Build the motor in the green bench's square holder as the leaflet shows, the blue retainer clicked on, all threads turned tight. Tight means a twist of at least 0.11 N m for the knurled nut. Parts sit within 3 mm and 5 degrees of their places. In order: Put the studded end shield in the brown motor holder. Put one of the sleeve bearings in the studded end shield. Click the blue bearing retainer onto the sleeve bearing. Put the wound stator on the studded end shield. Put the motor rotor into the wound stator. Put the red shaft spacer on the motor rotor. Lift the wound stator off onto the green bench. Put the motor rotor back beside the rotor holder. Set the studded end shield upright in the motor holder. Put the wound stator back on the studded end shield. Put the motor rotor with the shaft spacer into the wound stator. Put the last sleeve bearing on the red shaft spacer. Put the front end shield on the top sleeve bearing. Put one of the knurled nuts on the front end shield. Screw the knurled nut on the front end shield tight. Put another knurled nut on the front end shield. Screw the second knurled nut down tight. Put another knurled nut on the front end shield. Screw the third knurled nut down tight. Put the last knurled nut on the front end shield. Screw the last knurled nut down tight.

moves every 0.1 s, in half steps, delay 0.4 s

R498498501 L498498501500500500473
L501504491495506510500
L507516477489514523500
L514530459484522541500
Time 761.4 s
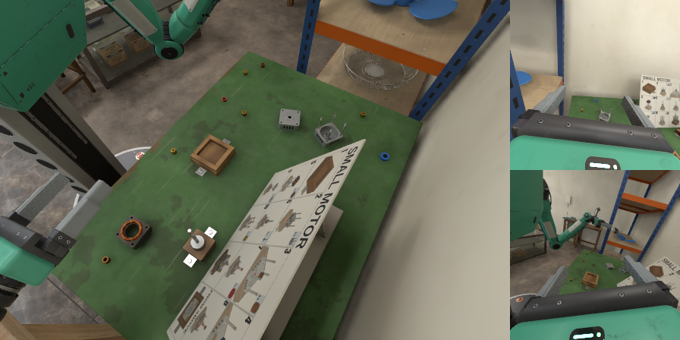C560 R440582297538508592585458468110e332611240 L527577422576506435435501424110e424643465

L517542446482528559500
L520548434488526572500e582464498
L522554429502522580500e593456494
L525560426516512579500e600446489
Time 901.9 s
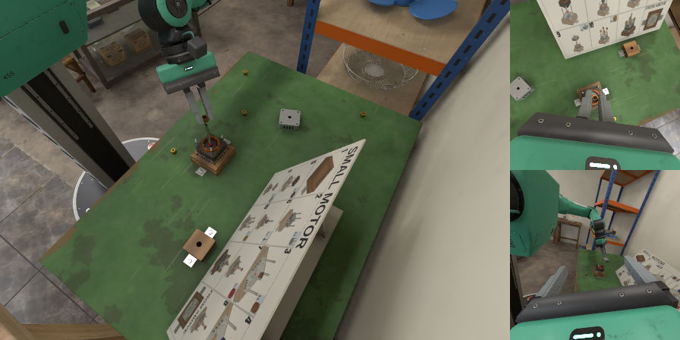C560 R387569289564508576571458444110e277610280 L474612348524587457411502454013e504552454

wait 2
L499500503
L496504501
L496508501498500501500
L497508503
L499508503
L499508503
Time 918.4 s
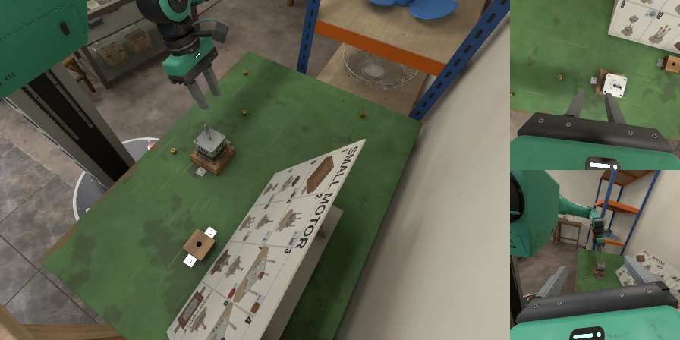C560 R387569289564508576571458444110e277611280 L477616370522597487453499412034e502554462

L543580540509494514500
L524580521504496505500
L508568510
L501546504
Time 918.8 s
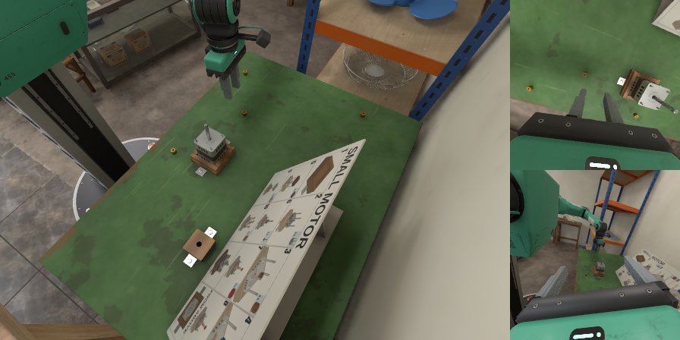C560 R387569289564508576571458444110e277611280 L490627385503600497461499408034e497558478

L500522500
L498506501
L498500501
hold
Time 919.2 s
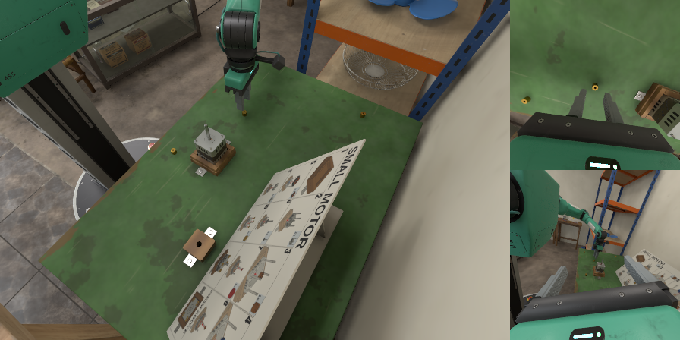C560 R387569289564508576571458444110e277611280 L493642388501600499462500407034e496563479

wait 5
L498518501e503502490
L496538501
L498540501
L499530503
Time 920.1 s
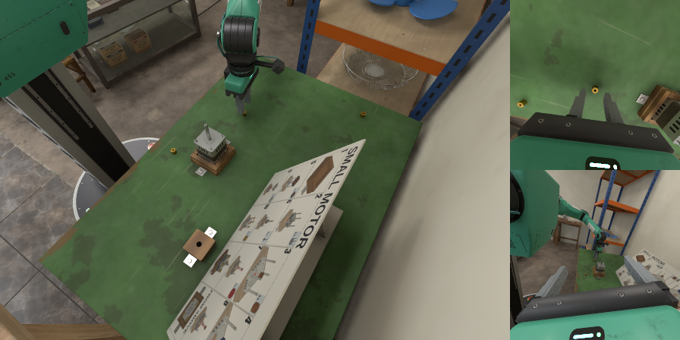C560 R387569289564508576571458444110e277611280 L493643388501600499462500407034e496564478

L499516503
hold
hold
L500498500500502500466
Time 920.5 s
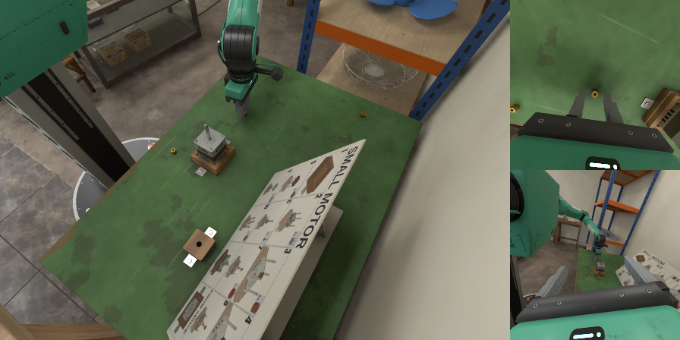C560 R387569289564508576571458444110e277611280 L493649388501600499462500407034e497566477

hold
L498498501500500500500
hold
L499498503
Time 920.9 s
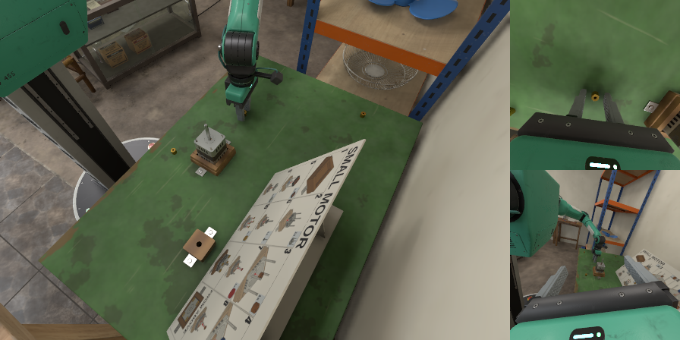C560 R387569289564508576571458444110e277611280 L493651388501600499462500408033e497567477

hold
hold
hold
L496476495
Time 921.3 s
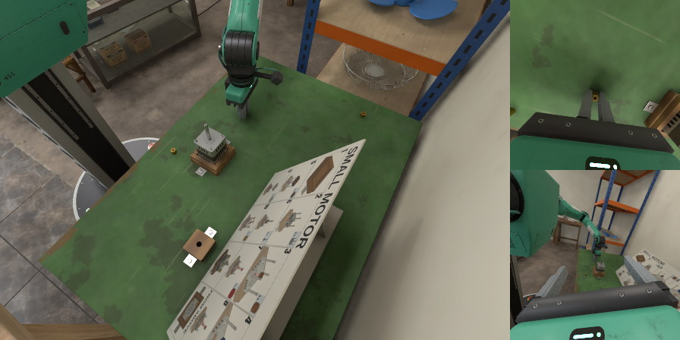C560 R387569289564508576571458444110e277611280 L493651388501600499462500408012e497567477

L495452487
L489432468
L483424449500498500500
L477420432500486500500e526472434
L477418426500472500500
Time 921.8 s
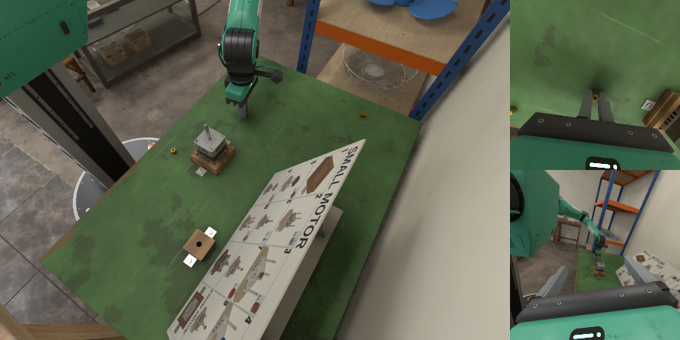C560 R387569289564508576571458444110e277611280 L492645386501600499462500408012e497565476

L474418424500454500500
L474420422500440500500
L474422422501434502500
L476430424501432502500
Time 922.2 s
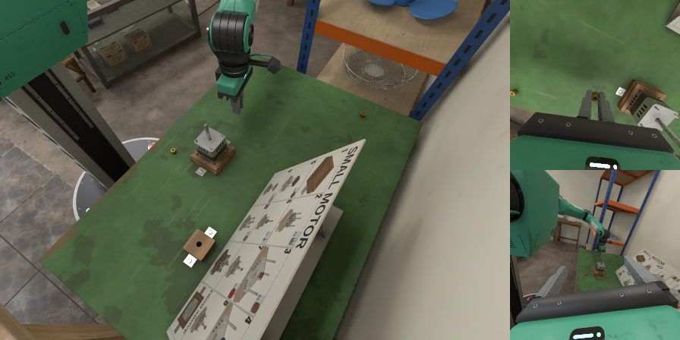C560 R387569289564508576571458444110e277611280 L488630374501600499471500404012e501560465

L479464438500432500500e508486432
L485502455499432498500e504502450
Re499498496 L492538477498432501500e501518472
L496556495498432501500
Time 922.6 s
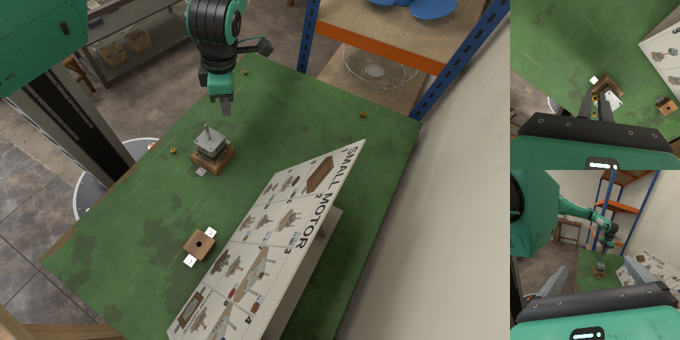C560 R387569289564508576571458444110e277611280 L482613355501600500522500403012e505555448

L499554503500432500500
L499538503500438500500
L499522503500460500500
hold
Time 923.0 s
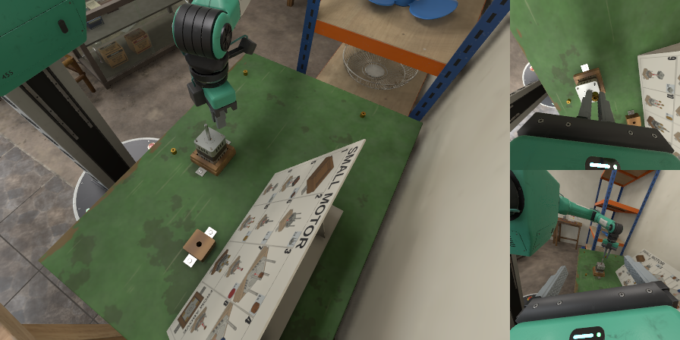C560 R387570289564508576571458444110e277611280 L481620351501600500561499421012e505558441

hold
hold
hold
hold
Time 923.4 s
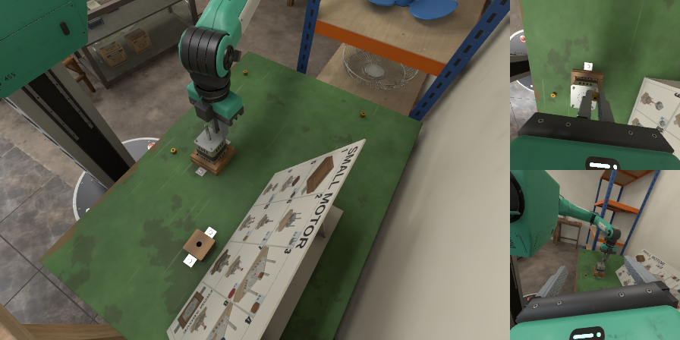C560 R387569289564508576571458444110e277611280 L481626351501600500582499442012e505561441

hold
L499500503497500499500
L499504504
L499508504
L501508502
L501508502
L499508503
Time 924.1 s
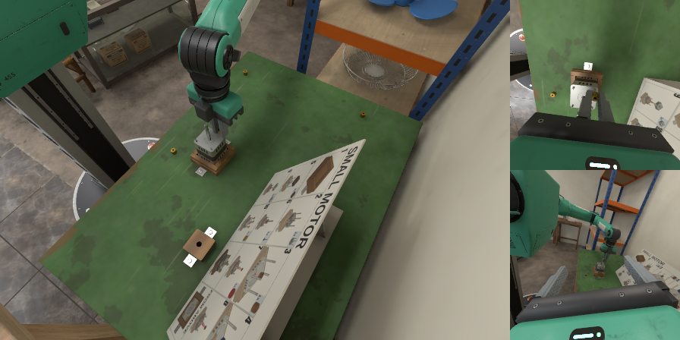C560 R387569289564508576571458444110e277611280 L481626351501600499582498442012e505561441

L499508503
L499508503
L499506503
hold
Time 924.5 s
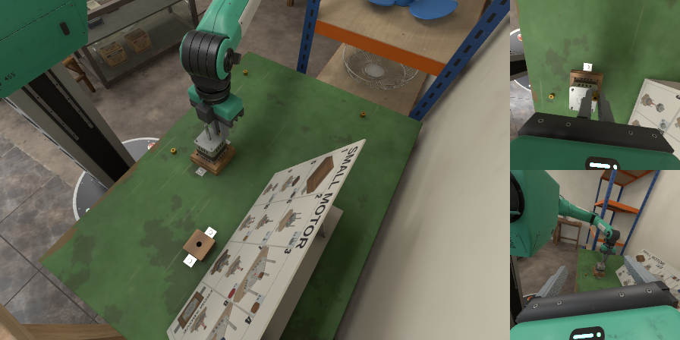C560 R387569289564508576571458444110e277611280 L481628351501600499581498442012e505563441

hold
hold
L499500503499548498500
L499500503499598498500e501488497
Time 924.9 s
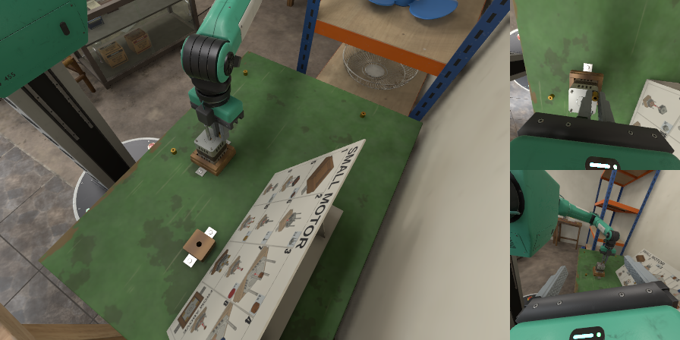C560 R387569289564508576571458444110e277611280 L481629351501600499581498442012e505563441

L499500503499622498500
L501500502499624498500
L500500500499624498500e501488497
L500500500499624498500
L500500500499624498500
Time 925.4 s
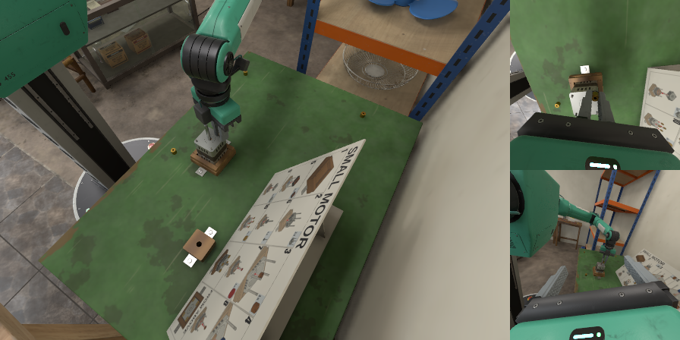C560 R387569289564508576571458444110e277611280 L481629351501600499549498413012e505561441

L500500500499624498500e501488497
L500500500499624498500
L500500500499624498500
L500500500499624498500e501488496
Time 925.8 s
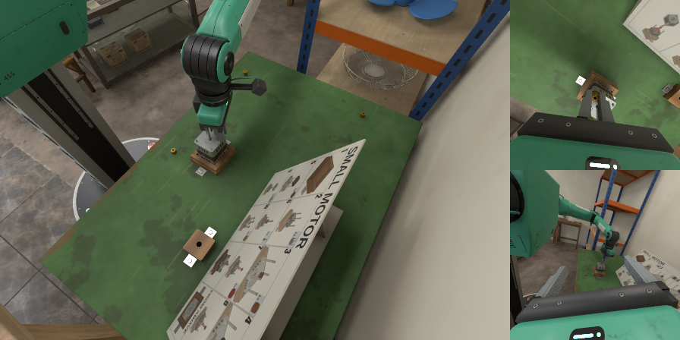C560 R387569289564508576571458444110e277611280 L481629351501600499453500412012e505559441

L497500499499624498500
L497500499499624498500
L497500499500624500500
L498500501500624500500e501488496
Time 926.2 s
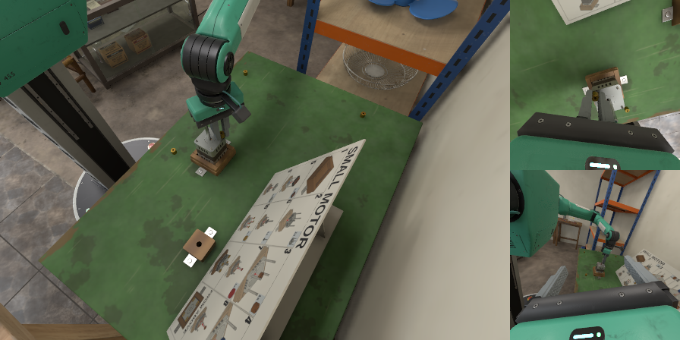C560 R387569289564508576571458444110e277611280 L481629351501600499404501471012e505557440

L498500501500624500500
L498500501500624500500
L497500499499622498500
L496500501499624498500e501490496
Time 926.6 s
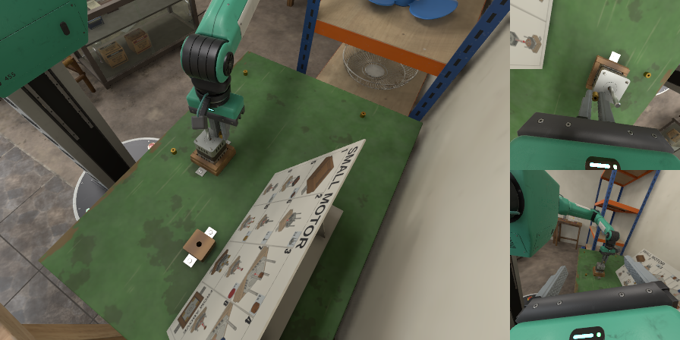C560 R387569289564508576571458444110e277611280 L481629351502600500417502556012e505554439

L496500501500624500500
L496500501500624500500
L496498501500624500500
L496498501500624500500e500492494
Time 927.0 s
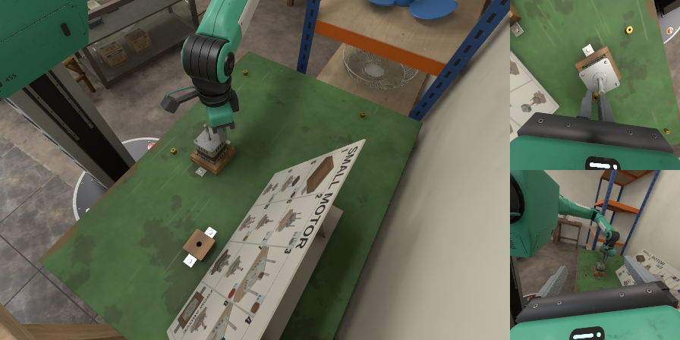C560 R387569289564508576571458444110e277611280 L481629351502600499491501600012e505553439

Re501500497 L496498501499624498500
L498498501499624498500e499488492
L498498501500616500500
L499498503500574500500
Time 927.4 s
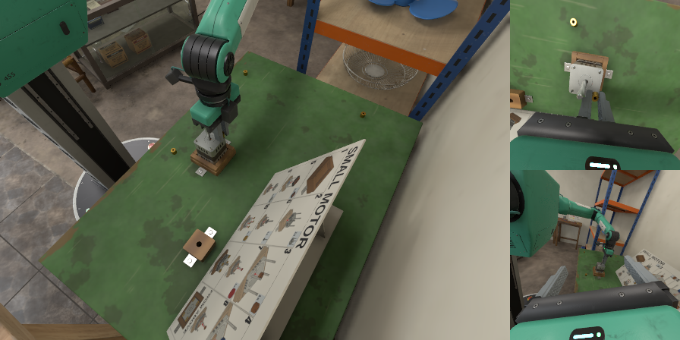C560 R387569289564508576571458444110e277611280 L481629351501600499572500570012e505551439

hold
hold
hold
L499498503500450500510
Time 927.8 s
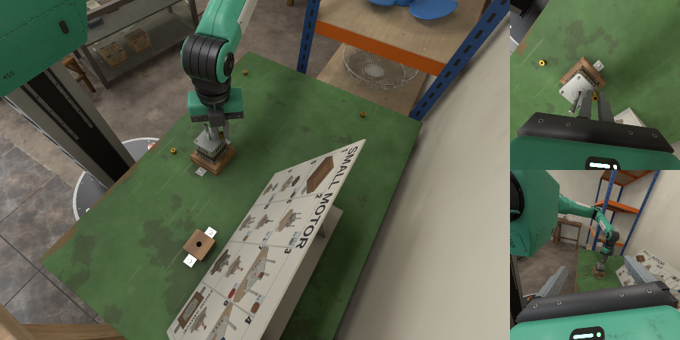C560 R387569289564508576571458444110e277610281 L481629351501600499600499493012e505550438

L499498503500402500508
L499500503500378500500e500508500
L499500503501376502500
L499498503501374502500
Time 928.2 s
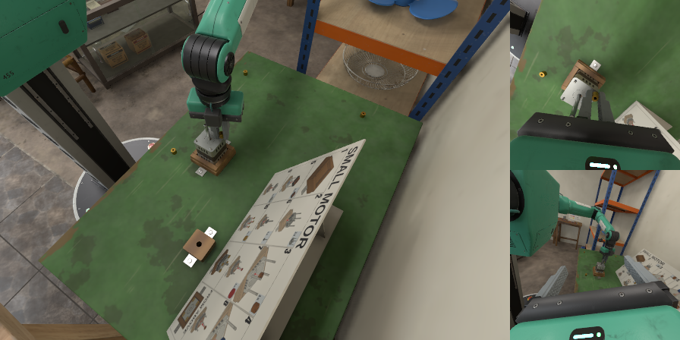C560 R387569289564508576571458444110e277610281 L481629351501600499600499491013e505550439

L501498502498374501500e499504498
L501498502498374501500
L499498503498376501500
L499498503501376502500
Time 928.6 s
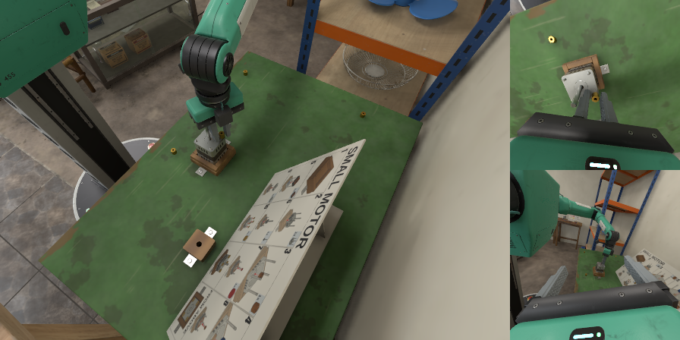C560 R387569289564508576571458444110e277611280 L481629351501600499571500570020e505552439

L499500503501376502500e501508502
L499500503498374501500
L499498503498374501500
L499498503500376500500
